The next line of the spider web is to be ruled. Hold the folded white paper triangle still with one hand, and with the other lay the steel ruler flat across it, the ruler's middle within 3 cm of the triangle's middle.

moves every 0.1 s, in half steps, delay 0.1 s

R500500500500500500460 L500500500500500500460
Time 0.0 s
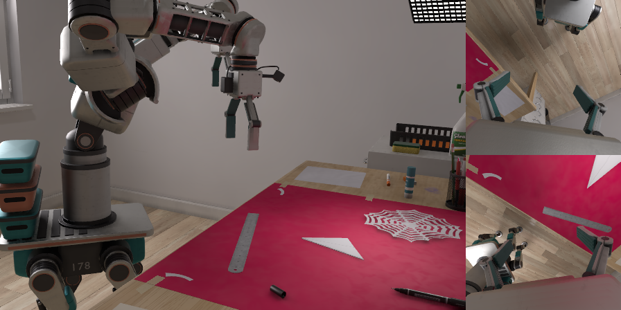C513 R509557522500600500533500406144e431484490 L494532644500600500466500594144e454478717

R500504486500500500460 L499510492496496503460
R499508464500500500460 L500526482493490505460
R497514432500500500460 L497548464485482508460
R497520404500500500460 L499566450480476513460
R497526385500500500460e470532484 L500574439476470513460
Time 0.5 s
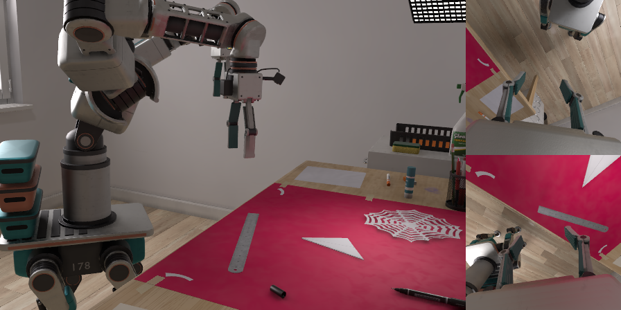C513 R509559512500600500533500406078e428487489 L494539639496600493458505591062e458485718

R496530379500500500460e476536483 L501578435474468516500
R496534379498500500460e481536482 L503574431474468516500
R496536379498500500460e484534484 L505572431472468516500
R496540379498500500479e492534485 L509568430472468516500
R496544379e498534486 L511568432472468516500
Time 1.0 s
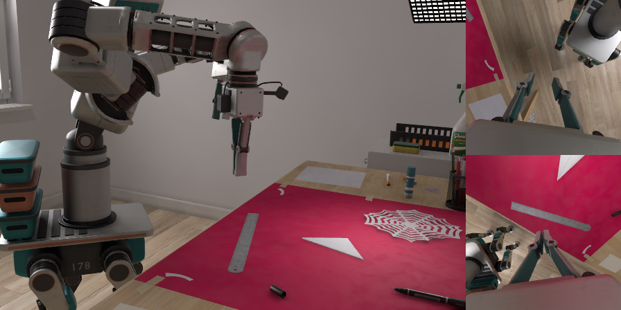C513 R508566486500600501533501406000e424495485 L495555624488595472437515576046e466504718

R496548383e504536485 L513564432474468516500
R497554387e508538487 L515560431474468516500
R495562392e512542486 L517556431474468514500
R496572398 L519558433472468514500
R498578411 L520552437474468514500
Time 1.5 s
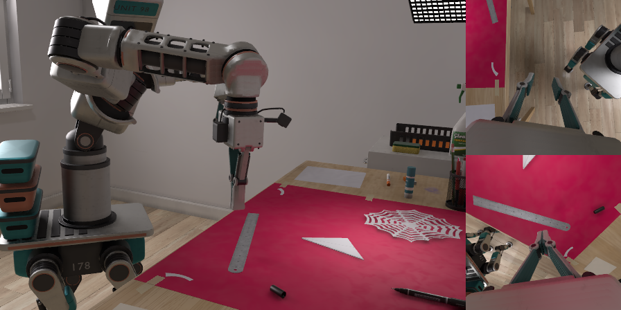C513 R507578462500600501533501406000e426503482 L498569609487586451419519555046e469524716

R499582430 L518546441476470513500
R499576452 L516536451479476511500
R500566474 L513530462483482508500
R500544488 L509518477489488506500
R499524496 L504508487
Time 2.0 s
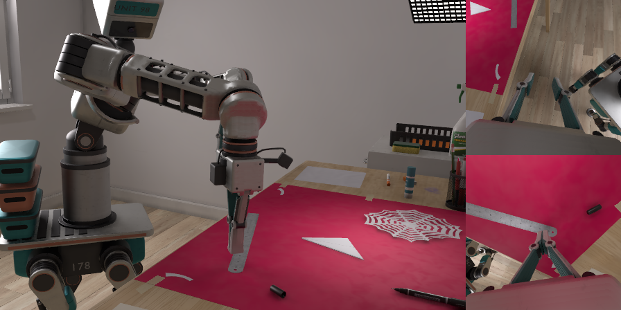C513 R507594451500600501533501406000e430510480 L502577599490577437409518537046e469538715

hold
hold
hold
hold
R502502500
R504504501
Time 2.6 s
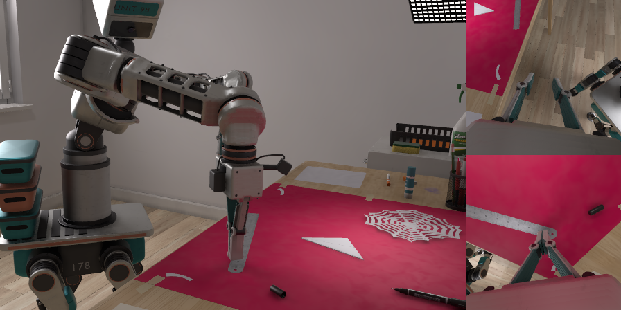C513 R507595451500600500533500406000e430510480 L502577599490576436409518536046e469538715

R506508501
R504512501
R502514502
R502514502
R502514500
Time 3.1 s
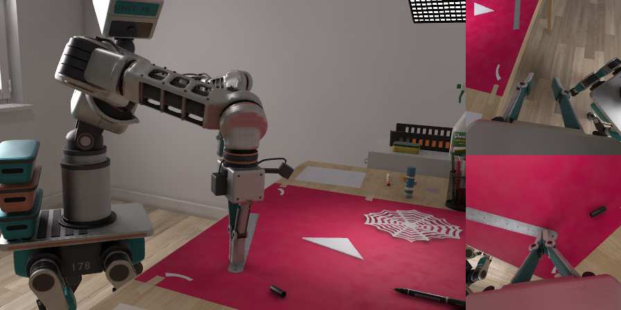C513 R507597451500600500533500406000e431511480 L502577599490576436409518536046e469538715

R500514500
R500514500
R500500500
hold
hold
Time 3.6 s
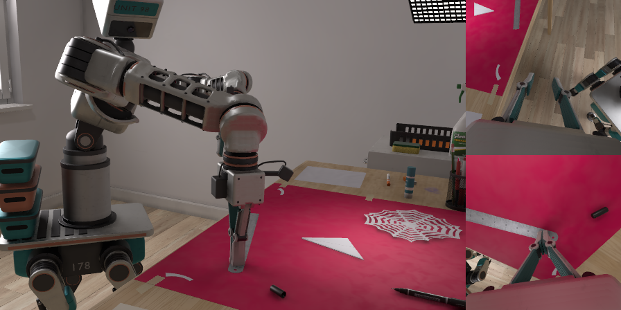C513 R508598451500600500533500406000e431511480 L502577599490576436409518536046e469538715

hold
hold
hold
R518502502500492500500
R540504509500484500500
R561506530500476500500
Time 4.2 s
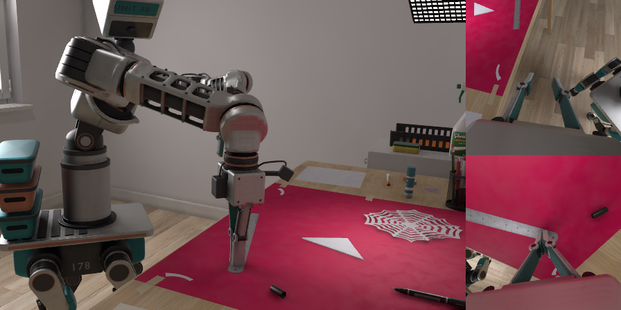C513 R509598452500600500535500406000e433512480 L502577599490576436409518536046e469538715

R568506555500474500500
R562506582500478500500
R548506598500482500500
R533506607500486500500
R521504610500488500500e510504501
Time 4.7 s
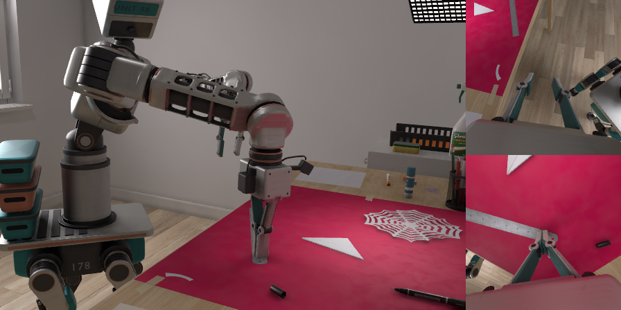C513 R522598468500600499551499414000e440514480 L502577599490576436409518536046e469538715

R515504613502490500500e510506501
R512504615502492500500e510508501
R509504614502494502500
R505504612502494502500
R504504606502494502500
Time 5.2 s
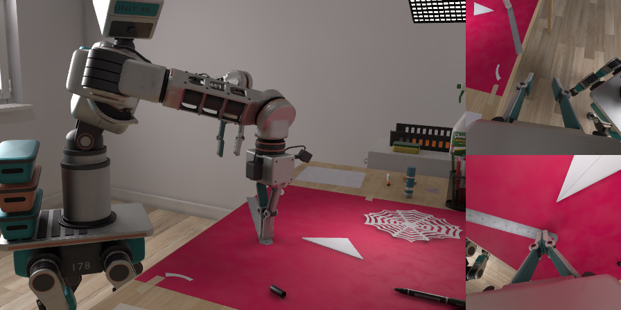C513 R524598489500600499555499417000e443515481 L502577599490576436409518536046e469538715

R503504596502494500500
R503504578502494500500
R502504560
R501504536
hold
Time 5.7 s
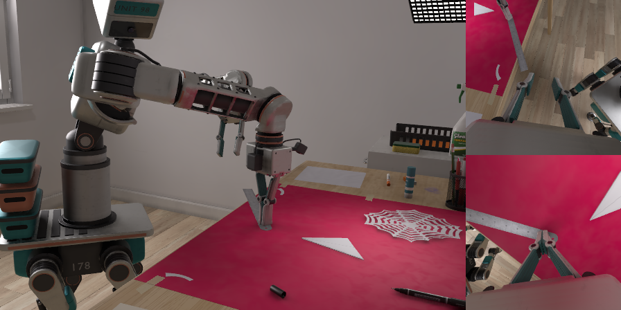C513 R525598507500600500559499419000e446516481 L502577599490576436409518536046e469538715

hold
hold
hold
R500496502 L505508491496496503500
R502484500 L511516480491490505500
R511466492498506500500 L518526467485484510500
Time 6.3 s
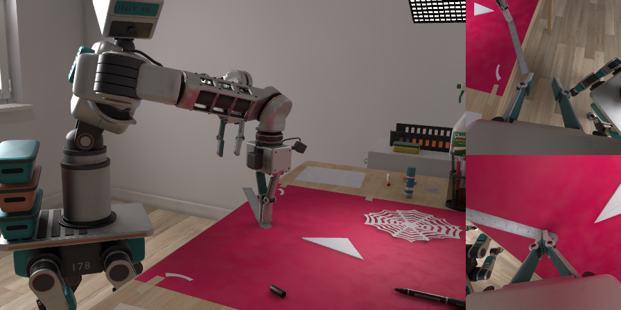C513 R525598508500600500559500419000e447517481 L502577598490576435408518535046e469540714

R526450482494514499500 L525530458481478511500
R556446464489526495500e535524505 L526534456480476513500
R584452450485532494500 L528536456480474513500
R606464435483536494500 L531536458478474513500
R614478430483538494500 L530536456478474513500
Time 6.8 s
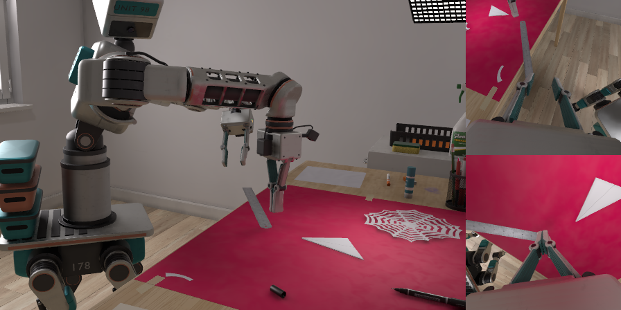C513 R536588502502600494546493411000e455522483 L507584589495565425402513517046e467553710

R615492428483538494500 L533534459478474513500
R615504428481538493500 L531534461480474513500
R606518435481536493500 L530530468479474511500
R593530443483534494500 L526528470481478511500
R567540459485526494500 L523522479485482508500
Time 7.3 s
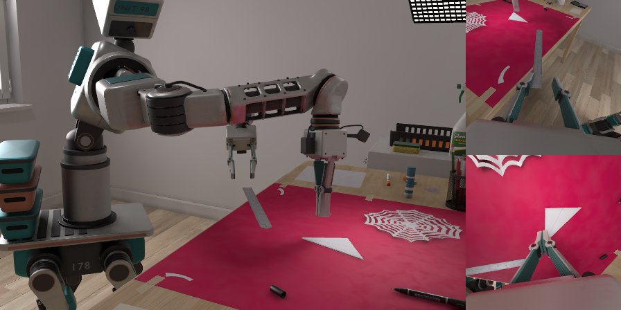C513 R560587487502598482519482404000e477537494 L514592581505553415400504497046e463566705

R543542472487520496500 L518518483489486506500
R520530487
hold
hold
hold
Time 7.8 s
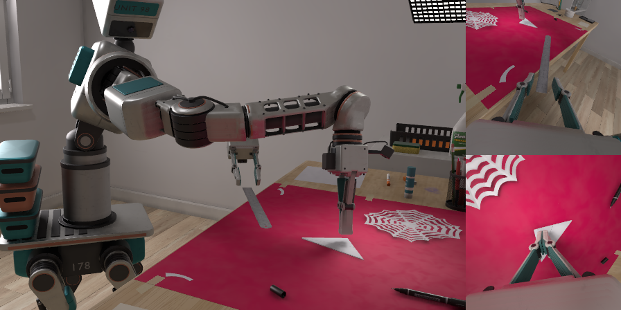C513 R567593482501597476508476403000e483541498 L517594578510547412401501489046e461569704

R500502498500500498500
hold
hold
hold
hold
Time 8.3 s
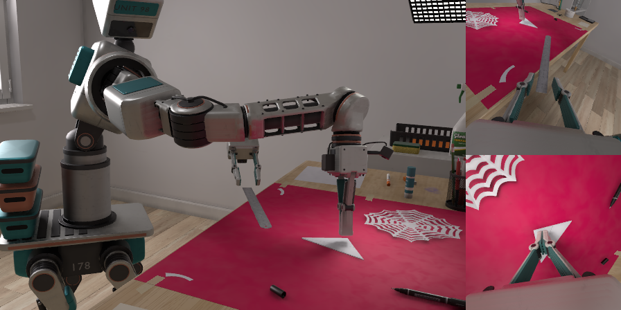C513 R567594482502597476508475403000e482541498 L517594578510547412401501489046e461569704

R500508500
R500514502
R500514502
R500512502
R500506500
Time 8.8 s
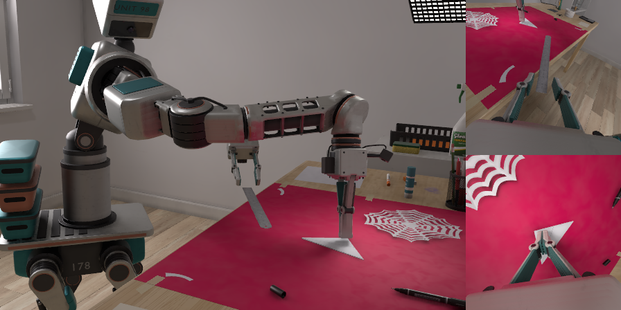C513 R567596482502597476508476403000e482541498 L517594578510547412401501489046e461569704

hold
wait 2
R500502500 L502506498
L501512496
R500504500 L501522496
L500526498
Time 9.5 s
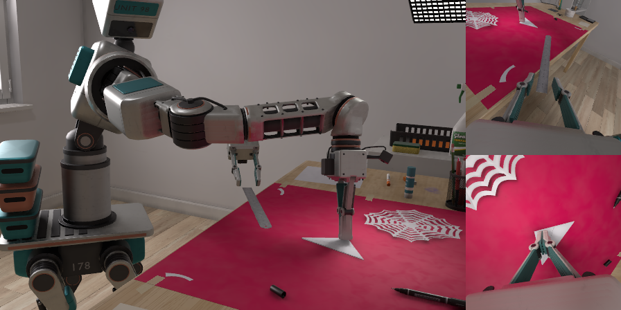C513 R567596482502597476508475403000e482542498 L517596578510547412401501489046e461570703

R500502500 L500522500
R500502500 L500514500
hold
R500504500
hold
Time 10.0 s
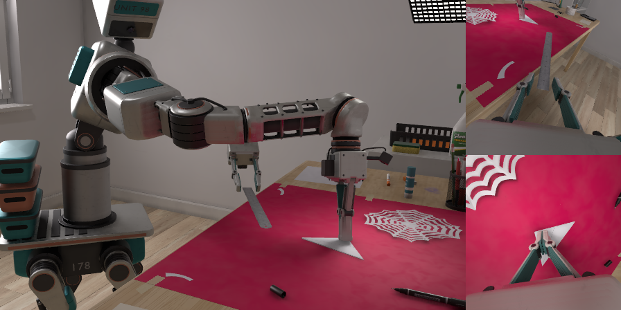C513 R567597482502597476508475403000e482542498 L517599578510547412401501489046e460571702

L500500500500500500470
R500502500
R500504500
hold
hold
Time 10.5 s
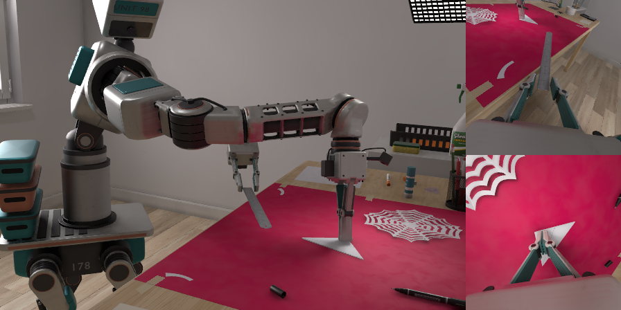C513 R567597482502597476508475403000e482542498 L517599578510547412401501489027e460571702

hold
R500504500 L500496500
L500488500
L500476500
L500468500
L502470500
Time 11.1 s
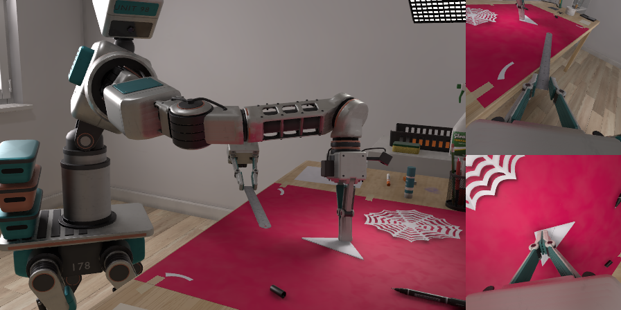C513 R567597482502597476508475403000e482542498 L517597578510547413401501489027e461570703

hold
L500492498498500500500
L500498498
hold
hold
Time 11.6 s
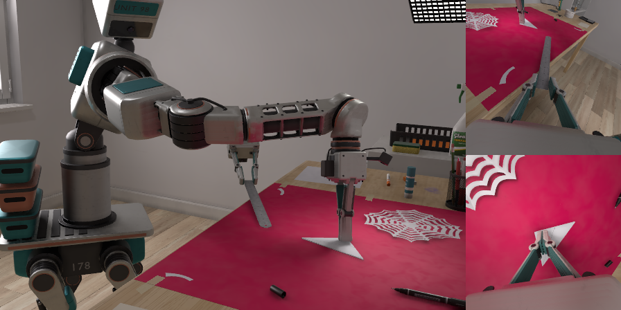C513 R567597482502597476508475403000e482542498 L517594578510547412401501489027e461569703

L500500500496500501500
L500500502492500499500
L500500502488500500500
L500500502488500498500
L500502500492500499500
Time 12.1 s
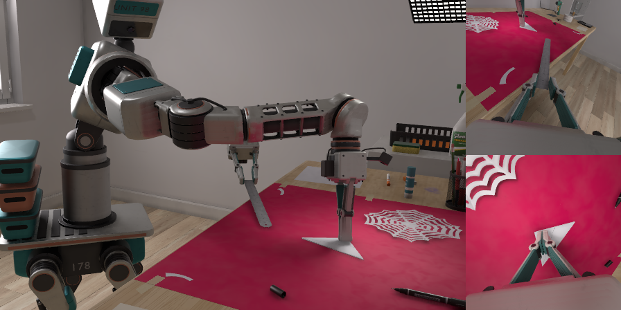C513 R567597482502597476508475403000e482542498 L517593578510542410401500489027e459572704

hold
hold
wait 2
R497504508
R491504525
R484504549
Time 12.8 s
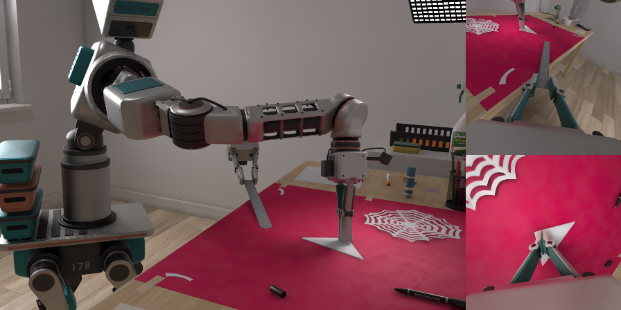C513 R567597483502597476508475403000e481542497 L517594578510541409401500489027e459573704

R477504570
R473504582
R470504591
R470504593
R468506593
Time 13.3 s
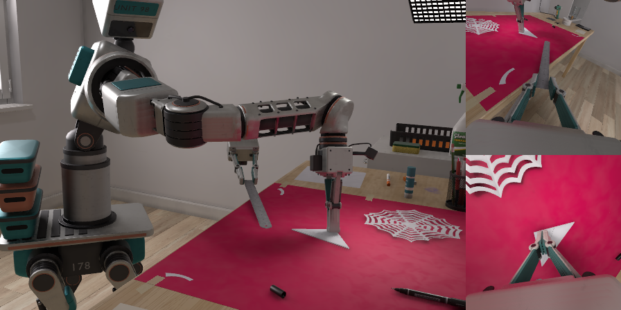C513 R562597498503597475508475404000e478541495 L517594578510541409401500489027e459573704

R468506593
R468506593
R468506595
R468506593
R468506593
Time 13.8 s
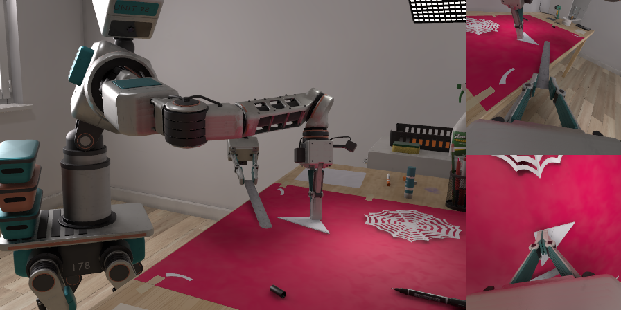C513 R555597520503597475508475404000e479541496 L517594578510541409401500489027e459573704

R470506593
R470506591
R471506587
R475504572
R482504559
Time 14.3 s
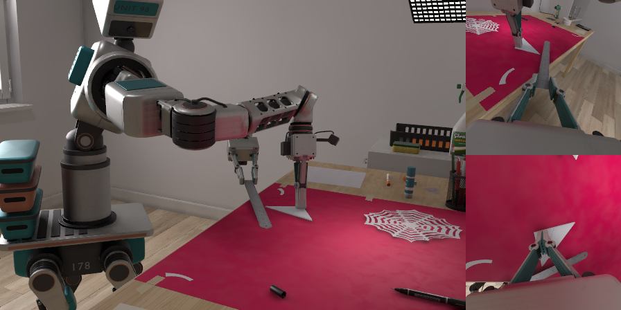C513 R549597538503597475508475403000e484543500 L517594578510541409401500489027e459573704

R487506538
hold
hold
R498504502
hold
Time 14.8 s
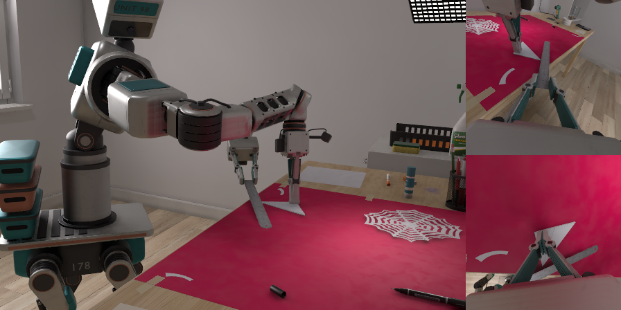C513 R547597543502597475508475403000e486543501 L517594578510541409401500489027e459573704

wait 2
L508496499500494500500
L514492496500488500500
L522490495500482500500e507490505
R498506500 L525494495500478500500
L527498494500476500500
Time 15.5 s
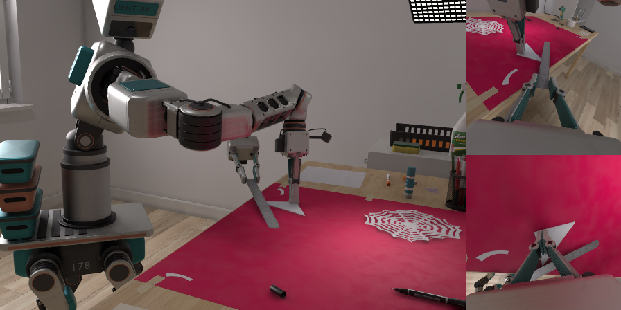C513 R547597543502597476508475403000e486544501 L520592577518541411402500480027e460572704

L527502494500476500500
R500504500 L524508495500480500500
L518514496498484500500
R500506500 L512518498498490500500
L506520499500494500500
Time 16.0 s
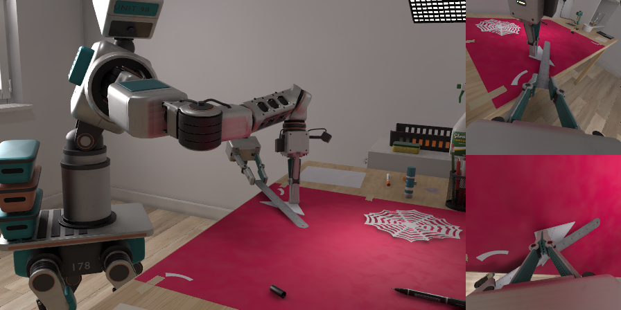C513 R547597543502597476508476403000e486544501 L524594576530541414406500467027e459573703

L504518499
L502516500500498500500e502498502
hold
hold
hold
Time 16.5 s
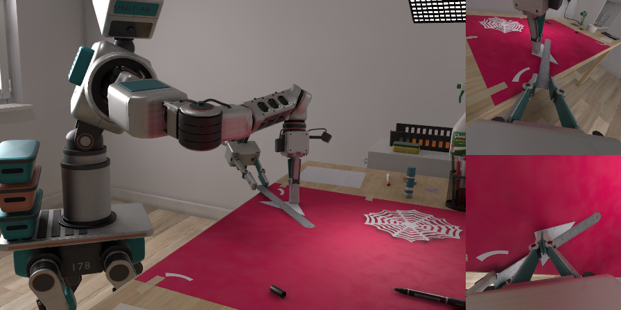C513 R547597543502597476508475403000e486544501 L525597576532540414406500465027e459573703

R498504500
L500502500
hold
R500506500
L500500500502500500518
hold
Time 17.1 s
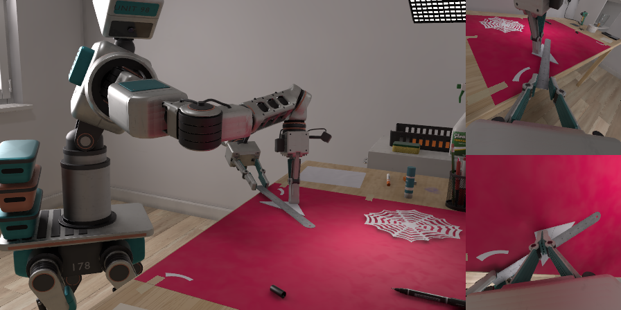C513 R547597544502597476508476403000e486544501 L525597576532540414406500465027e459573703

hold
hold
L500496500
L500486500
L500466502
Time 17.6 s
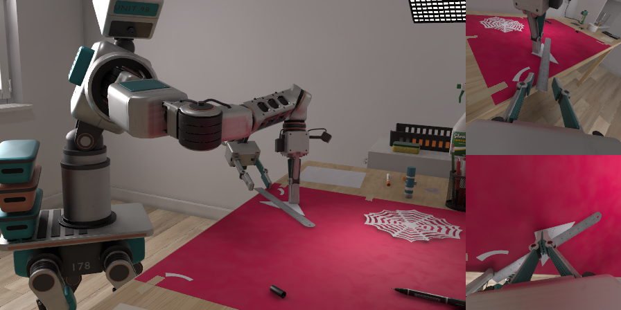C513 R547597543502597476508476403000e486544501 L525597576532541415406500465045e459573704

L499440508
L496418515
L491402523
R503506490 L490404528
R507506475 L488418532
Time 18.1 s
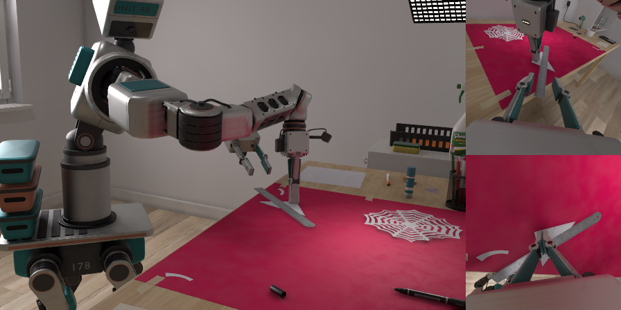C513 R547597543502597476508476403000e486544501 L524579580532541415406501465045e463565709

R516506451 L491444525
R523506428 L494472515
R529506413
R530506405
R530506405
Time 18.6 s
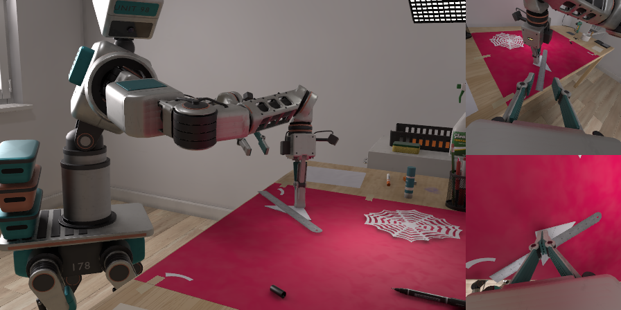C513 R551597532502597476508476403000e482542498 L522572583532541415406500465045e464562713

R530506405
R529506403
R530506405
R530506405
R530506405
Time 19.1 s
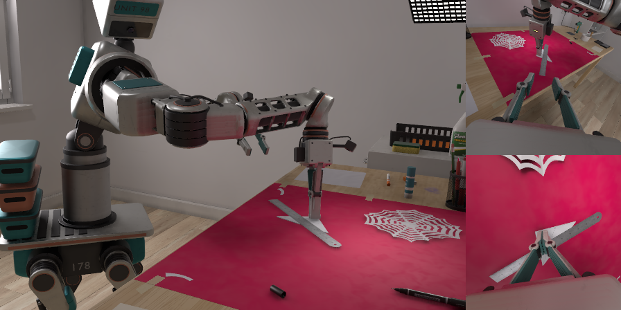C513 R558597510502597476508476403000e479541495 L522572583532541415406500465045e464562713

R530506405
R531506403
R530506407
R527506414
R522506426
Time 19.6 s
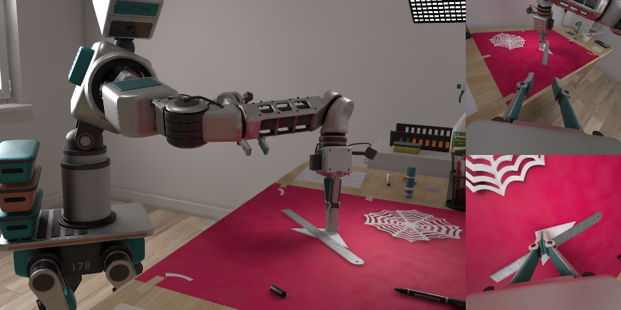C513 R564597490502597477508476403000e480542496 L522572583532541415406500465045e464562713

R518506441
R513500462 L500500500
R507486481
R502460500498500500530
R500426518
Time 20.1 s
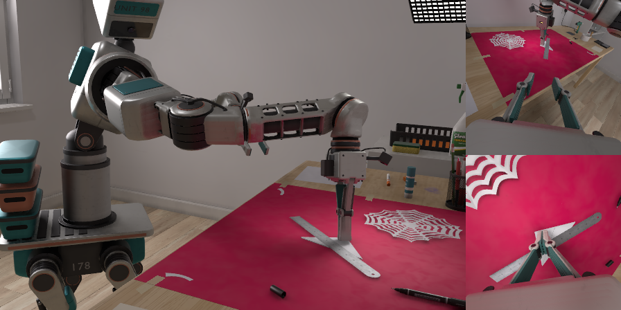C513 R567595483502597476508476403000e482542498 L522572583532541415406500465045e464562713

R498406531498500500540
R497404539498500500540
R497422537500500500540
R498444529500500500540
R498468518500500500523
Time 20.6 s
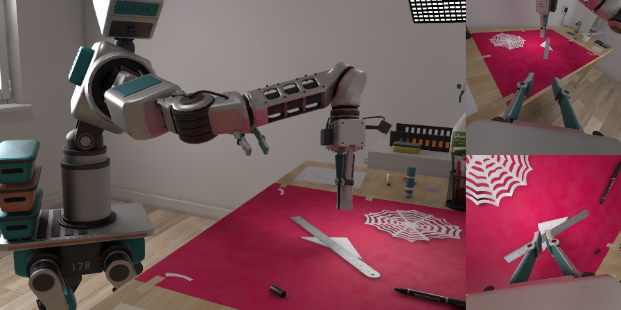C513 R566578489502597475508475403037e484537499 L522572583532541415406501465045e464562713

R499486508
R500496502
hold
hold
hold
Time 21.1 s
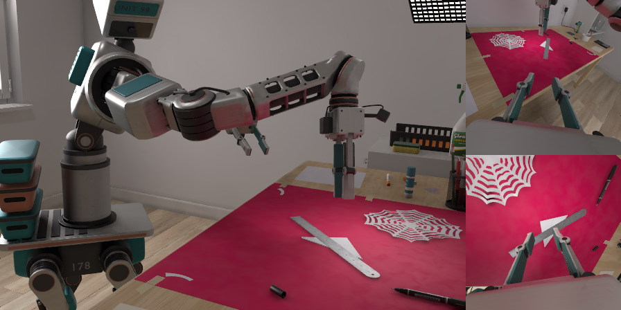C513 R566575491502597475508475403046e485537499 L522572583532541415406500465045e464562713

hold
hold
hold
hold
hold
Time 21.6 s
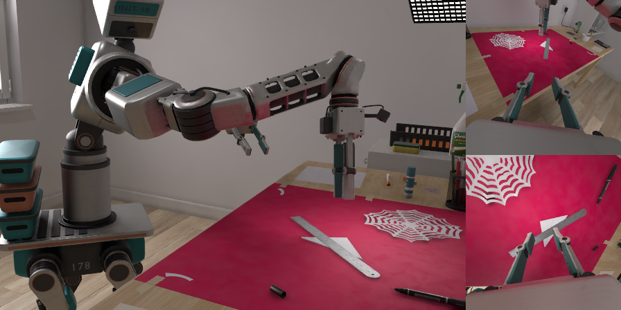C513 R566575491502597475508475403046e485537499 L522572583532541415406500465045e464562713

hold
hold
hold
hold
hold
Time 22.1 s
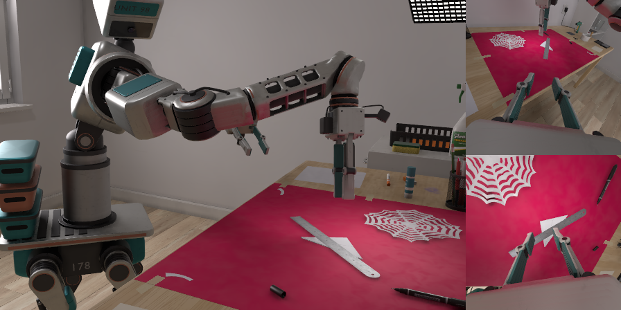C513 R566575491502597475508475403046e485537499 L522572583532541415406500465045e464562713

done
